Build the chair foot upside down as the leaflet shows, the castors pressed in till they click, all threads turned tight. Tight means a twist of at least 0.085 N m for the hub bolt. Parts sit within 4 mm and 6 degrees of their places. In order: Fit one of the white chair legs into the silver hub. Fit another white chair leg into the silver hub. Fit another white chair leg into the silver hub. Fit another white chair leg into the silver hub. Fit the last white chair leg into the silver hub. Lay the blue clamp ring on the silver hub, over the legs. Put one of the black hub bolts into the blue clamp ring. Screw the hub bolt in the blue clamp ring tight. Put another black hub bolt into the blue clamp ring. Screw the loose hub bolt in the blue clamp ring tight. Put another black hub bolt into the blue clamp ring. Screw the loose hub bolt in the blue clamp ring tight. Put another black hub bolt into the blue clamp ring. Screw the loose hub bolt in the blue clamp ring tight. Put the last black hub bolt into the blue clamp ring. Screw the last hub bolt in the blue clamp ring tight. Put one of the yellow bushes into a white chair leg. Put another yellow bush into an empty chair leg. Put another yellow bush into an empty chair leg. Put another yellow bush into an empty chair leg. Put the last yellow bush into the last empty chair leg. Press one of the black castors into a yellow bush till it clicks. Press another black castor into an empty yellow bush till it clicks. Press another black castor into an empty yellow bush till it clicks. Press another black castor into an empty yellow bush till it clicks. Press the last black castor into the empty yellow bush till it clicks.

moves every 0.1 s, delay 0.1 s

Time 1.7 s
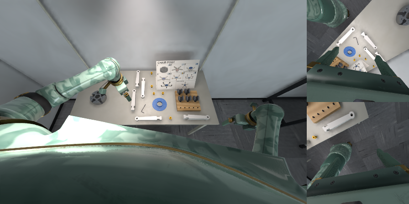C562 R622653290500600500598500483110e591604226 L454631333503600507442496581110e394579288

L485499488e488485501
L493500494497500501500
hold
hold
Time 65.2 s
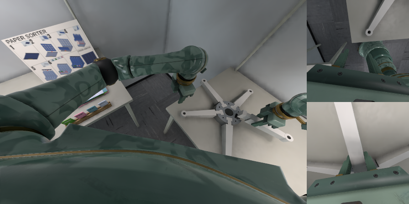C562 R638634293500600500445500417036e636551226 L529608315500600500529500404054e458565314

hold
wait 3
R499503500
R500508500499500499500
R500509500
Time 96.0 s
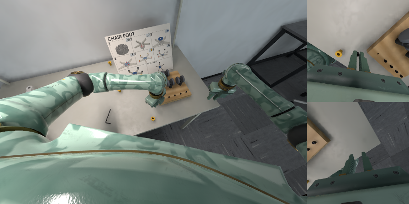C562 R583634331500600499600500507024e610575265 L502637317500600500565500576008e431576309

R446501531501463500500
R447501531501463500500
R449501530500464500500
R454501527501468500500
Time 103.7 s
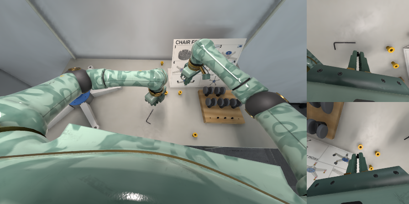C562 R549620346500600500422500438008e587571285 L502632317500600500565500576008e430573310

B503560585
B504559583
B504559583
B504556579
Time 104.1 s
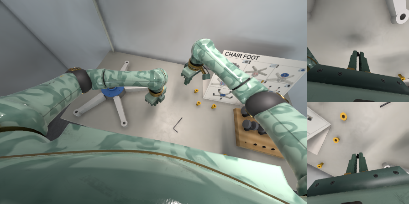C562 R549620346500600500422500438008e583571289 L502632317500600500565500576008e425573309

B504553575
B504550571
B503545564
B503541558
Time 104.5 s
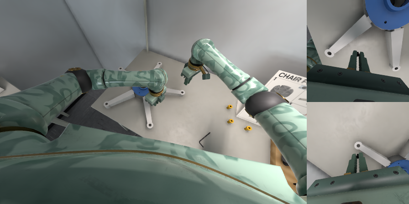C562 R550620346500600500422500438008e588571285 L503633317500600500565500576008e431573310

B503534548
B503529541
B503523532
B502516522
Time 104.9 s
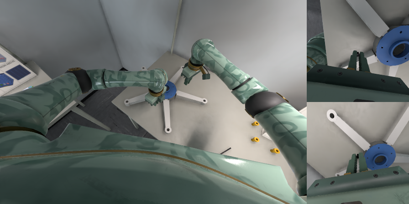C562 R550620346500600500422500438008e587571286 L503632317500600500565500576008e429573310

B501509513
hold
hold
hold
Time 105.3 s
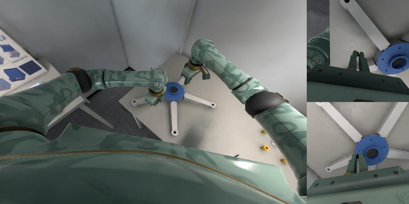C562 R550620346500600500422500438008e588571285 L502632317500600500565500576008e431573311

hold
hold
hold
hold
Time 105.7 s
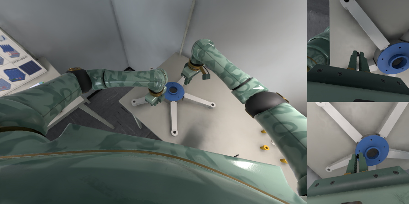C562 R550620346500600500422500438008e588571285 L502632317500600500565500576008e431573310

R500511499
R500522498
R500526497
R500520498
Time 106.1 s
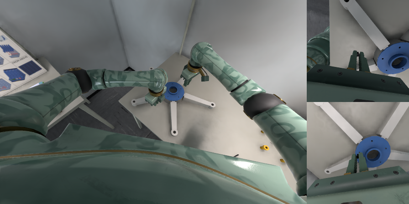C562 R550626346500600500422500438008e587574284 L502632317500600500565500576008e431573310

R500512499
hold
R500500499
R500500499
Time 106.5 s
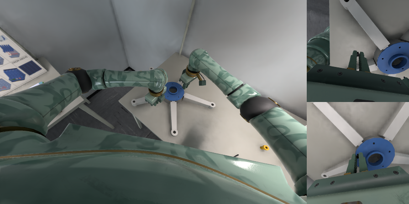C562 R550630346500600500422500438008e586575283 L502632317500600500565500576008e431573310

hold
hold
R499499500
R498499500
hold
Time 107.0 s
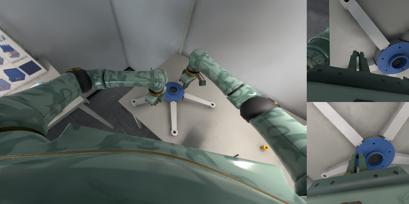C562 R549631346500600500422500438008e586575283 L502632317500600500565500576008e431573310

hold
hold
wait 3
R496504505
R493509510
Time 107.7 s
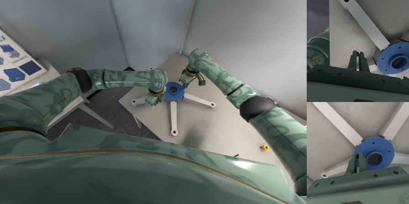C562 R549631346500600500422500438008e586575283 L502632317500600500565500576008e431573310

R492509510
R495507507501500499500
R498505503
R499505501
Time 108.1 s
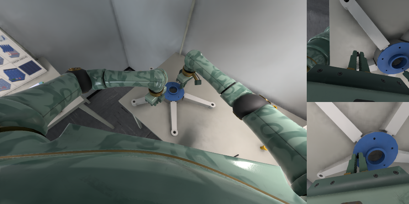C562 R547635350501600500422501438008e580575286 L502632317500600500565500576008e431573310

R499505500
R500505500
R500503500
hold
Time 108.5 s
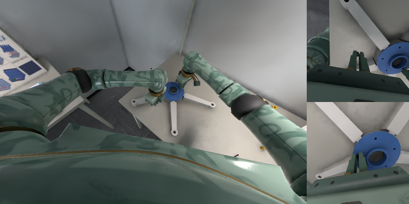C562 R546637350501600500422501438008e579576286 L502632317500600500565500576008e431573310

hold
R500502499
R500504499
R500504500
R500501500
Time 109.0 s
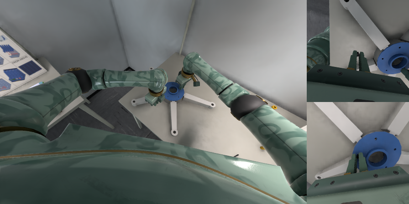C562 R546638350501600500422501438008e579576285 L502632317500600500565500576008e431573310

hold
hold
R500501500500525500500
R500501500501549500500
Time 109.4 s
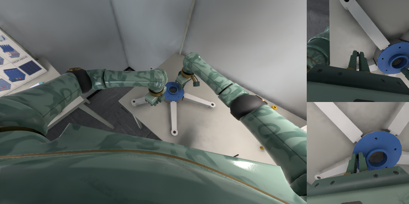C562 R546638350501600500420501440008e578576286 L502632317500600500565500576008e431573311

R500501500501560500500
R501501499501560500500
R500501499500560501500
R500501500500561501500
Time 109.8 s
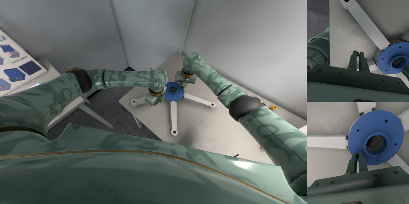C562 R546638350501600501402500520008e578577285 L502632317500600500565500576008e431573311

R500501500500561500500
R500501499500560500500
R500501499500560500500
R500501499500561500500
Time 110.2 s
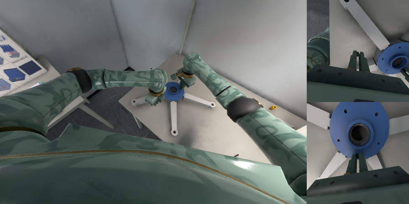C562 R546638350500600501453500588008e577578284 L502632317500600500565500576008e431573310

R500501500500560500500
R500501500500559500500
R500501500500561500500
R500501499500561500500
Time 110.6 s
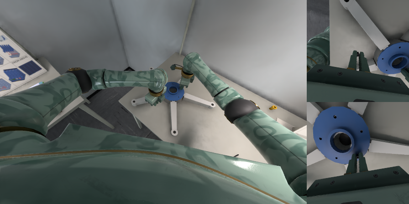C562 R546638350501600500548499588008e575580283 L502632317500600500565500576008e431573311

R500501499500559501500
R500501499501560501500
R500501499501560500500
R500501500500560500500
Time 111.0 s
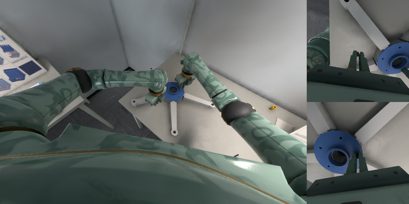C562 R546638350500600501595499532008e573582282 L502632317500600500565500576008e431573311

R500501500500561501500
R499500501501561501500
R499499500501560500500e494503498
R499498500501559500500
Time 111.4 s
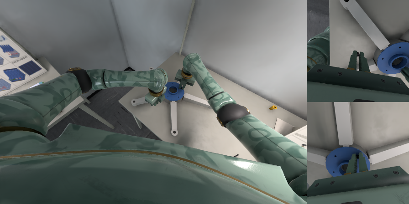C562 R546639350501600500578500438008e569584281 L502632317500600500565500576008e430573310

R499498501501559501500
R499497501501561501500
R499497501501561501500
R498497501501555501500
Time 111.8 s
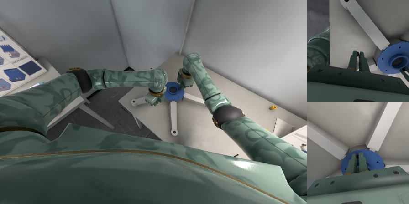C562 R547639349501600500503500400008e565586280 L502633317500600500565500576008e431573310

R498497501501535500500e496502499
R498497501501514500510
R499497501501502500508
R499498501
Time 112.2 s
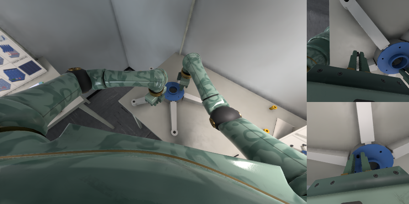C562 R546638350501600500471500404018e564586280 L502632317500600500565500576008e430573310

hold
R500500500500496501500
R500499500500477500500
R500498499500456500500
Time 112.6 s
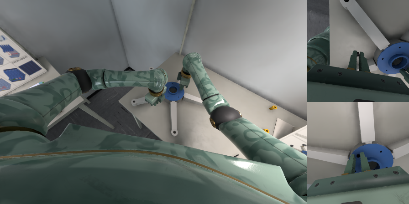C562 R546638350500600500484500401016e565586280 L502632317500600500565500576008e431573310

R500498499500444500500
R501500499500443500500
R500500500500443499500
R500499500499442499500
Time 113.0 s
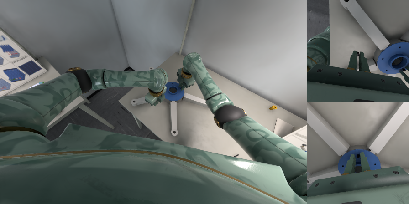C562 R546638350501600501561500421016e569585281 L502632317500600500565500576008e431573310

R500499500499442500500
R500500499499443500500
R500500499500442500500
R500499499500442500500
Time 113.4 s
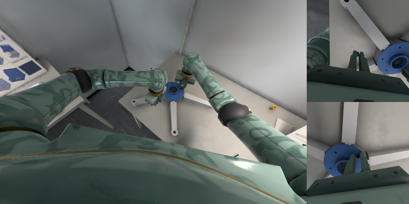C562 R546638350501600500598499482016e571583282 L502632317500600500565500576008e431573310

R500499499499442500500
R500499500500442500500
R500500500500443500500
R500500500500443499500
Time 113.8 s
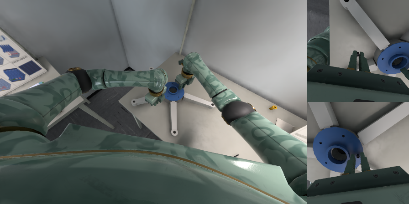C562 R546638350500600501572499569016e574581283 L502632317500600500565500576008e431573310

R500500500500443499500
R500499499500442500500
R501499499499442500500
R500499500499442500500
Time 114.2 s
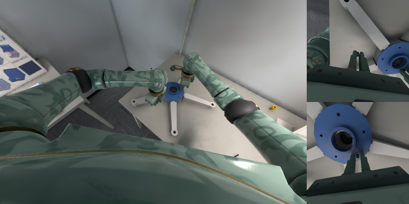C562 R546638350500600500497500600016e576580284 L502632317500600500565500576008e431573310

R500500500500443500500
R500500499500443500500
R500499499500443499500
R500499500500442500500
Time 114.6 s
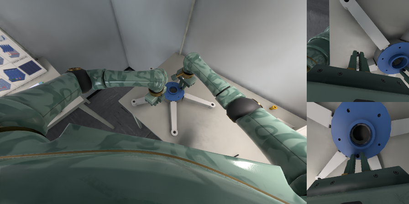C562 R546638350501600500424501565016e577578284 L502632317500600500565500576008e431573310

R500500500500443500500
R500500499500442500500
R500499499500442500500
R500499500500442500500
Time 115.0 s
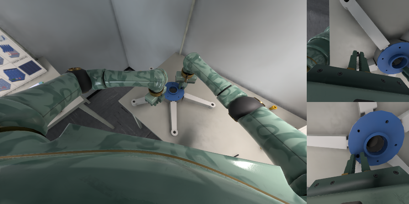C562 R546638350501600500401501487016e578577285 L502632317500600500565500576008e431573310

R500499500500443500500
R500500500500446500500
R500500499500466500500
R500499499500487500500
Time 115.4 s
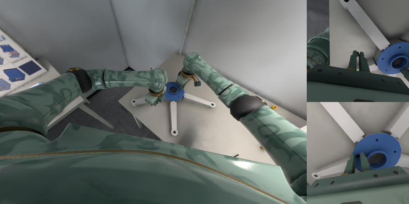C562 R546638350500600501433501426016e579576285 L502632317500600500565500576008e431573310

R500499500
hold
hold
R500500499500500500484
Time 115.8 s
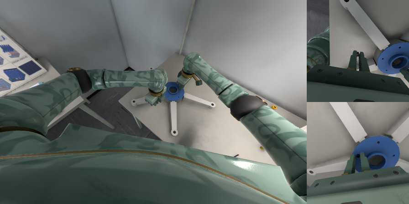C562 R546638350500600501434501425016e579576285 L502632317500600500565500576008e431573310

hold
hold
hold
R500500500500504500500
